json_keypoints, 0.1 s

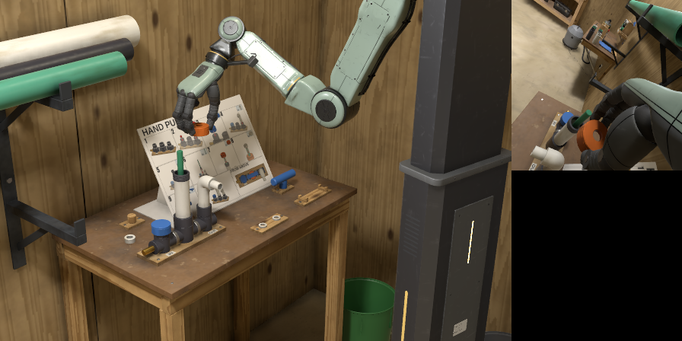R 489 298 1095, -1 4 -100, -7 100 5, 45, tips 19 25 148, 30 88 150, 7 89 150, -13 52 67. Base. Camera -1163 1301 1801, 75 -53 -40, -58 -81 0
{"arm": {"points": [490.4, 292.7, 1215.4, 491.2, 265.8, 1094.0, 486.5, 330.3, 1097.0], "thumb": [18.9, 24.8, 148.4], "index": [30.5, 88.4, 149.6], "middle": [7.3, 89.0, 149.9], "ring": [-13.3, 51.8, 67.1]}, "base": [0.0, 0.0, 0.000]}

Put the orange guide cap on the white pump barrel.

{"arm": {"points": [479.2, 343.3, 1209.8, 483.8, 321.2, 1089.3, 472.9, 370.1, 1090.4], "thumb": [20.4, 53.9, 140.5], "index": [28.9, 74.1, 146.7], "middle": [7.1, 72.6, 144.5], "ring": [-13.3, 51.9, 67.0]}}
